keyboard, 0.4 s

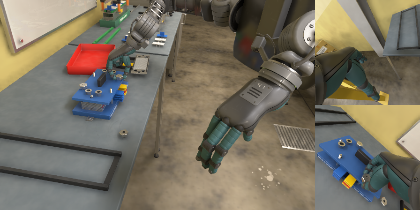R -130 448 861, 1 100 0, -100 1 -3, 22, tips 15 28 124, 24 65 126, 6 65 125, -10 40 59. L 146 304 325, 0 100 0, 85 0 53, 96, tips 15 12 123, 21 -106 124, 4 -106 125, -12 -107 122. Base. Camera 533, 3 56 83, 100 -5 0

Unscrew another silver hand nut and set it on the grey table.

R> w1 q21 x17 thumb 2 20 -10 index -1 -11 -4 middle 0 -9 -5 ring 0 1 -2
